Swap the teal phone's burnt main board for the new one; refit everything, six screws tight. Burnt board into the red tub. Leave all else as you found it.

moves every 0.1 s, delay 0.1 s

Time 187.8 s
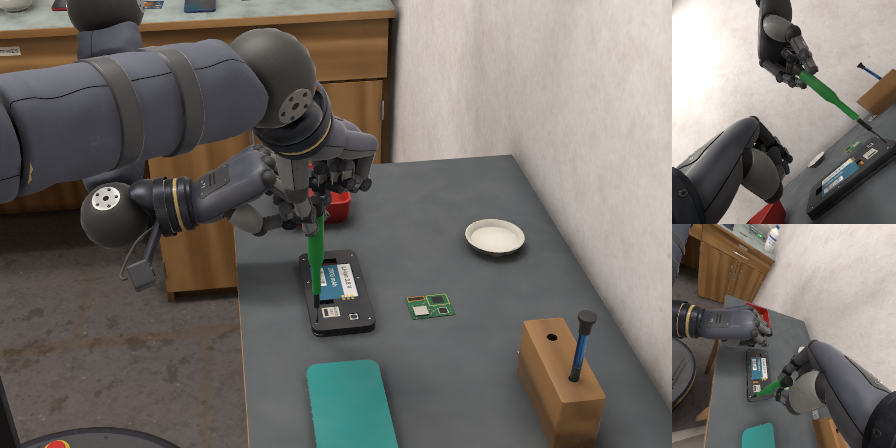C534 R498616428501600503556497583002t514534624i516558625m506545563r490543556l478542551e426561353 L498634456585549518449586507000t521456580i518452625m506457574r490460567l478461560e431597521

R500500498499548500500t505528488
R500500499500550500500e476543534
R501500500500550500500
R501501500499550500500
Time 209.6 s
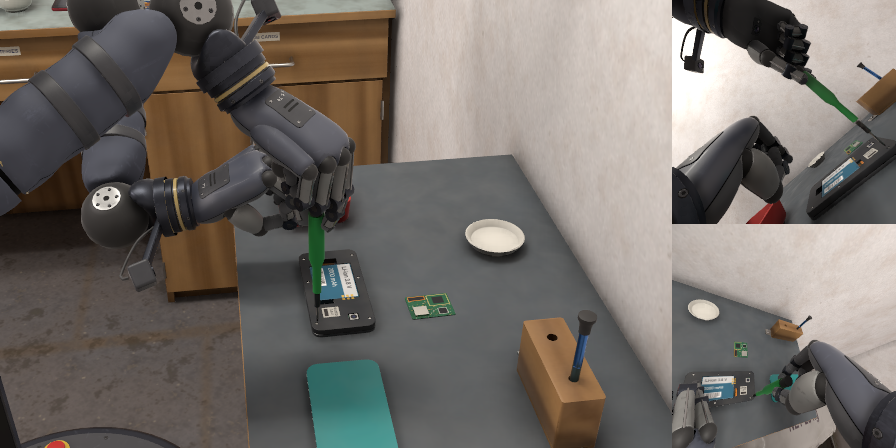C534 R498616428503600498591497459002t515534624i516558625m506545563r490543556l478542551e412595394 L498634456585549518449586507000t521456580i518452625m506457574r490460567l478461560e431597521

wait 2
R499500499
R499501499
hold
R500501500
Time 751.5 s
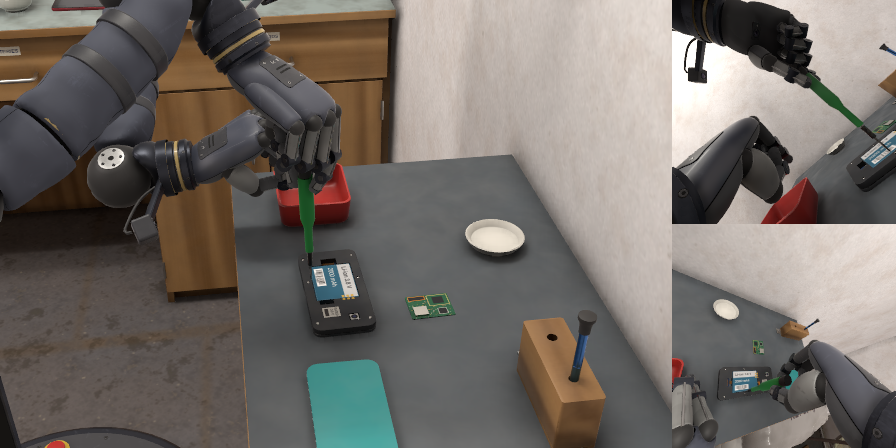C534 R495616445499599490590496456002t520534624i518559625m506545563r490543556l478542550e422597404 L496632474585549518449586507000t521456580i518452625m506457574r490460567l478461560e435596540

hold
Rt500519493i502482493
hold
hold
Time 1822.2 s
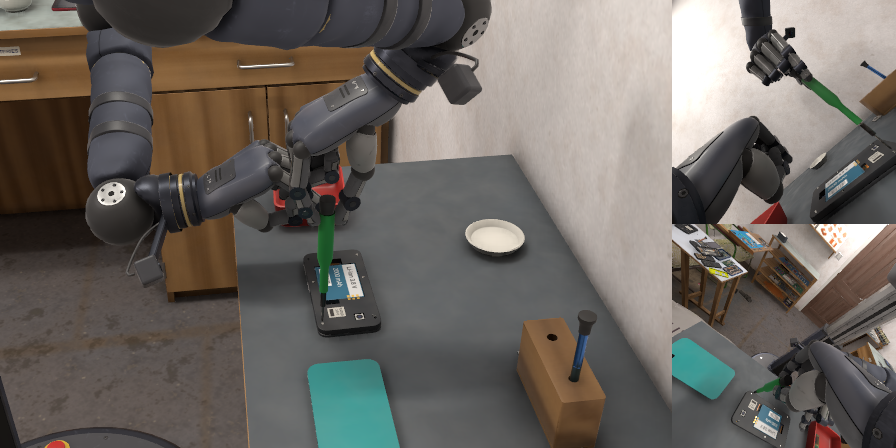C534 R501616428496600499402496482001t516536624i516561624m507545563r490543556l478542551e476543385 L499632456585549519449586506000t521456581i517452624m506456574r490460566l477462560e434597521

R497500499501500497500
R494500498502500495500
R494499498
R497500499
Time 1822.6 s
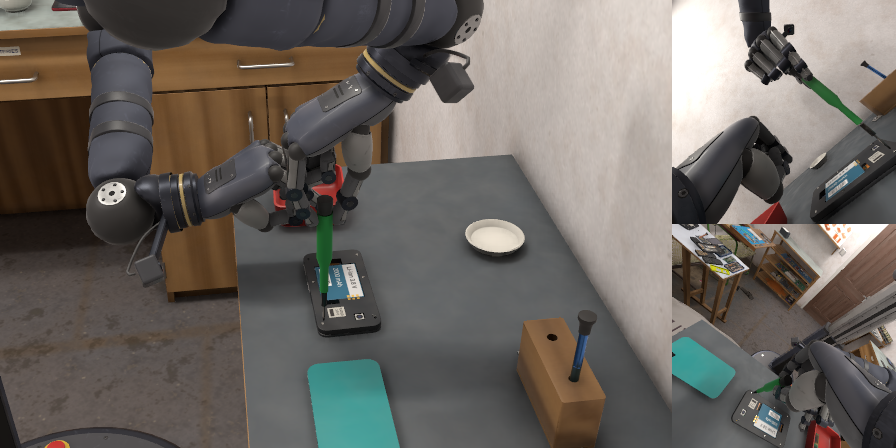C534 R500616428500600501402500482001t516536624i516561624m507545563r490543556l478542551e475542382 L499632456585549519449586506000t521456581i517452624m506456574r490460566l477462560e434597521

hold
R501500500500500500500
hold
R500500500
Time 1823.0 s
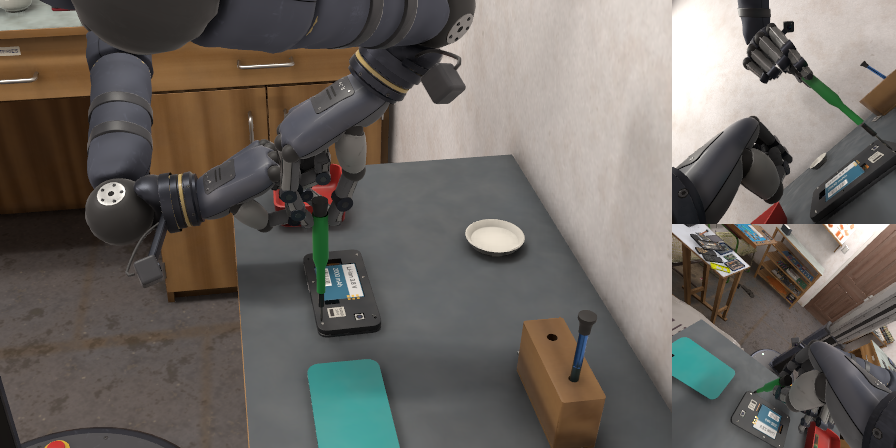C534 R500616428500600501402501482001t516536624i516561624m507545563r490543556l478542551e474542381 L499632456585549519449586506000t521456581i517452624m506456574r490460566l477462560e434597521

hold
hold
hold
R500501501t501520493i503483494
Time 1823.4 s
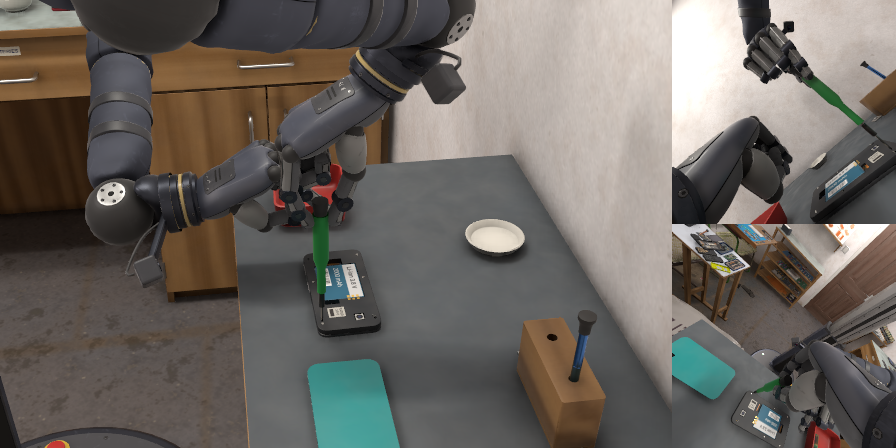C534 R499616428500600501402501482001t516536624i516561624m507545563r490543556l478542551e474542382 L499632456585549519449586506000t521456581i517452624m506456574r490460566l477462560e434597521

R500502500
R500502500
R500501500
hold
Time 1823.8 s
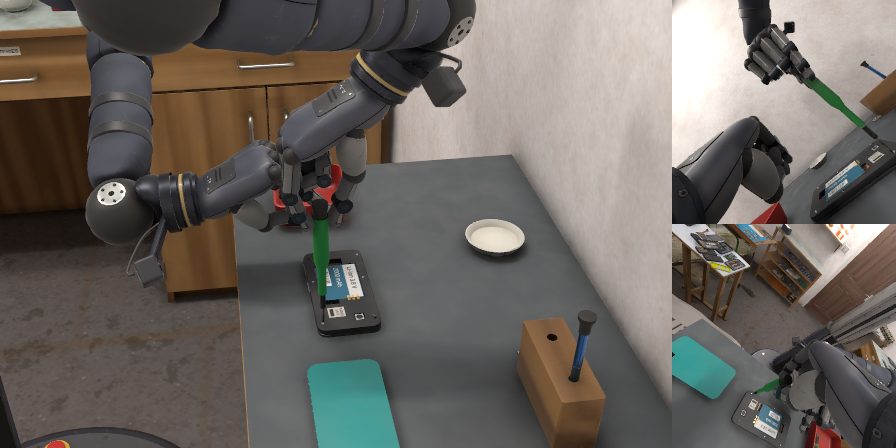C534 R500617428500600501402501482001t515537624i516562625m507545563r490543556l478542551e474543382 L499632456585549519449586506000t521456581i517452624m506456574r490460566l477462560e434597521

hold
R500498500
R500496500
hold
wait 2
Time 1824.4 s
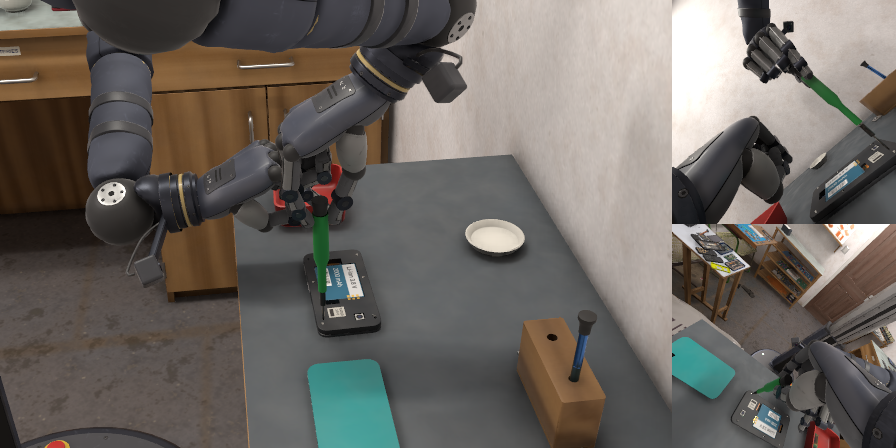C534 R500616428500600501402501482001t515537624i516562625m507545563r490543556l478542551e474542382 L499632456585549519449586506000t521456581i517452624m506456574r490460566l477462560e434597521

hold
hold
Rt503519492
hold
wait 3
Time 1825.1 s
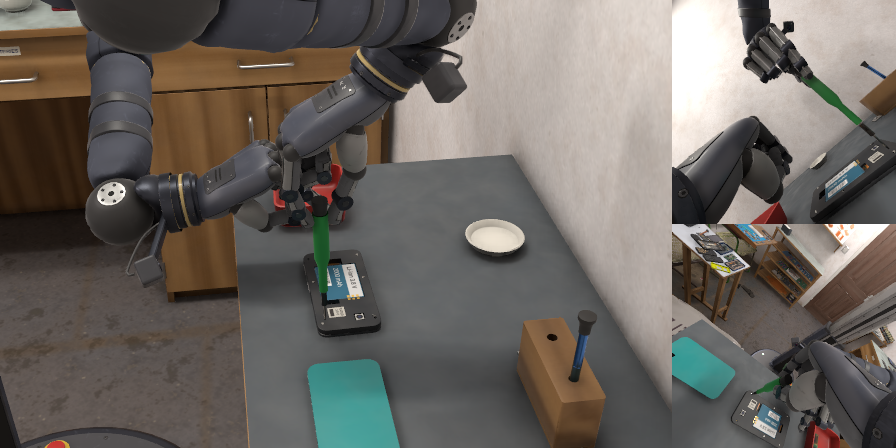C534 R500616428500600501402501482001t515537624i516562625m507545563r490543556l478542551e474542382 L499632456585549519449586506000t521456581i517452624m506456574r490460566l477462560e434597521

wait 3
R500500500499500501500e502497502
R500500500499500502500
R501500501499500502500
hold
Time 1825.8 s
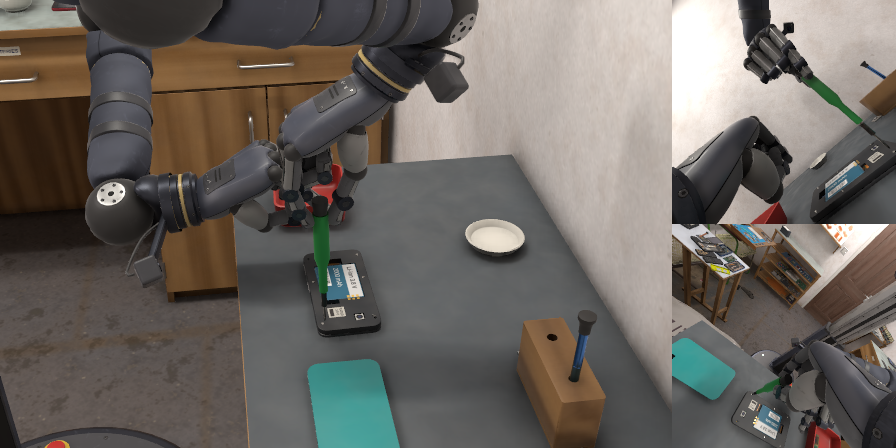C534 R500616428499600500402499482001t515537624i516562625m507545563r490543556l478542551e475542383 L499632456585549519449586506000t521456581i517452624m506456574r490460566l477462560e434597521

hold
R499500500
hold
hold
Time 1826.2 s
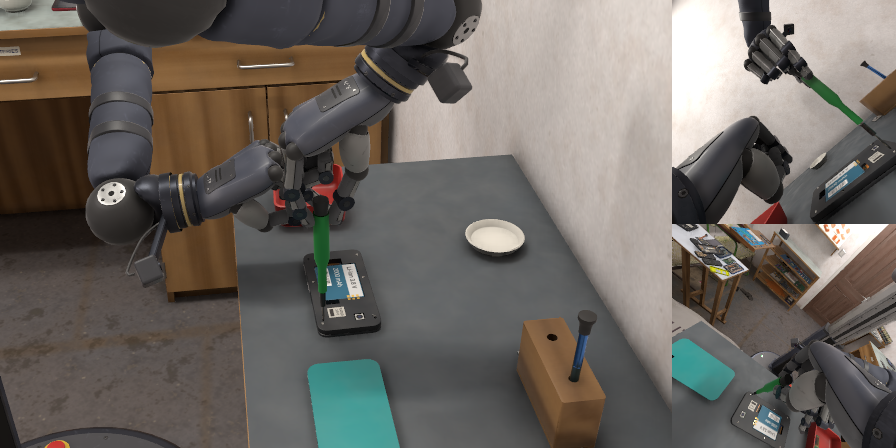C534 R500616428498600500402498482001t515537624i516562625m507545563r490543556l478542551e475542383 L499632456585549519449586506000t521456581i517452624m506456574r490460566l477462560e434597521

hold
R499501500
R499502500
R500502500
R500501500
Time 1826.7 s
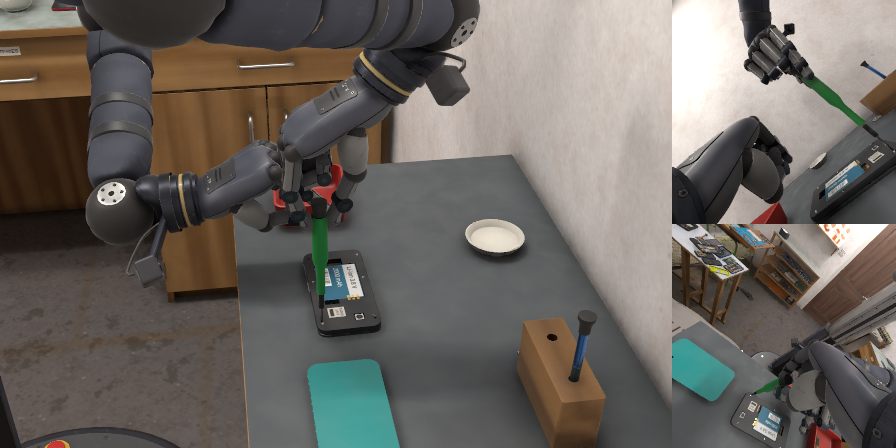C534 R499616428498600500402498482001t515537624i516562625m507545563r490543556l478542551e475542383 L499632456585549519449586506000t521456581i517452624m506456574r490460566l477462560e434597521

R500501500
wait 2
R500499500
R500497500
hold
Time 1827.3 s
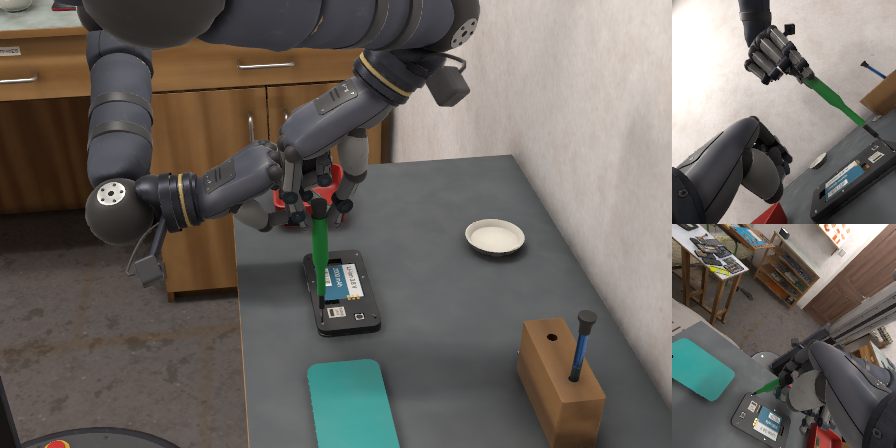C534 R499616428498600500402498482001t515537624i516562625m507545563r490543556l478542551e475542383 L499632456585549519449586506000t521456581i517452624m506456574r490460566l477462560e434597521

R500500501
hold
R500502500
R500502500
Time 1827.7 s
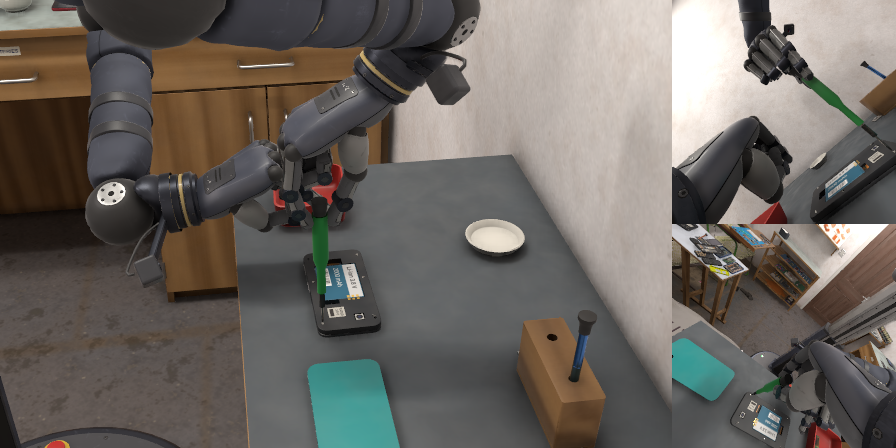C534 R500616428498600500402498482001t515537624i516562625m507545563r490543556l478542551e475542383 L499632456585549519449586506000t521456581i517452624m506456574r490460566l477462560e434597521

hold
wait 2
R500499500
R500497500
hold
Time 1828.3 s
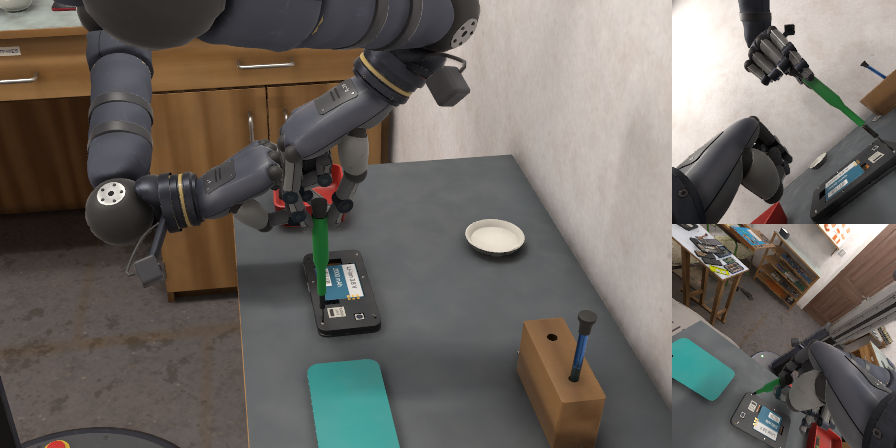C534 R499616428498600500402498482001t515537624i516562625m507545563r490543556l478542551e475542383 L499632456585549519449586506000t521456581i517452624m506456574r490460566l477462560e434597521

Rt503518493
R500501500
R500503500
hold
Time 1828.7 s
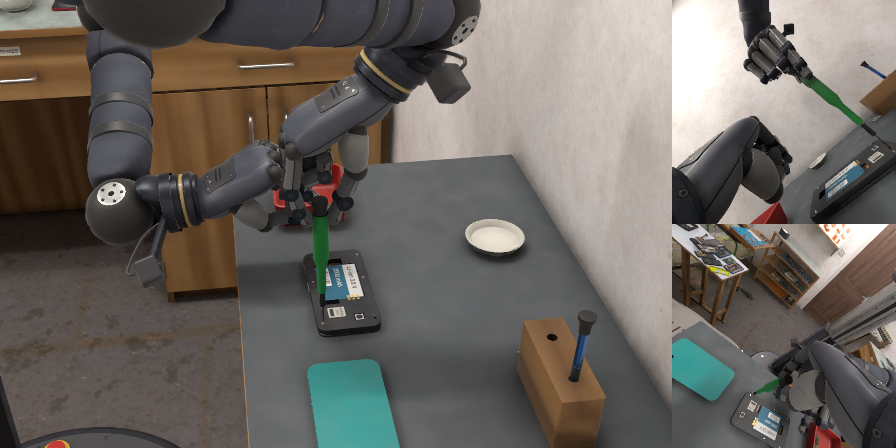C534 R500616428498600500402498482001t516537624i516562625m507545563r490543556l478542551e475542383 L499632456585549519449586506000t521456581i517452624m506456574r490460566l477462560e434597521

hold
hold
R500499500
R500497500
hold
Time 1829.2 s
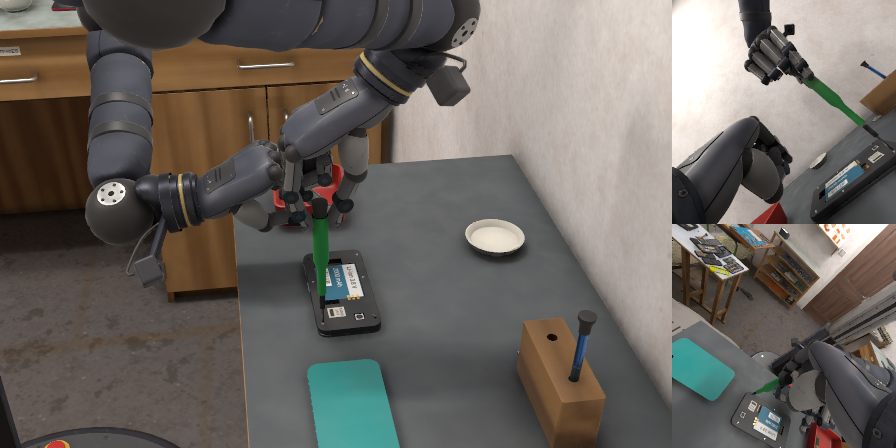C534 R500616428498600500402498482001t516537624i516562625m507545563r490543556l478542551e475542383 L499632456585549519449586506000t521456581i517452624m506456574r490460566l477462560e434597521

R499500500
hold
R499502500
R500502500
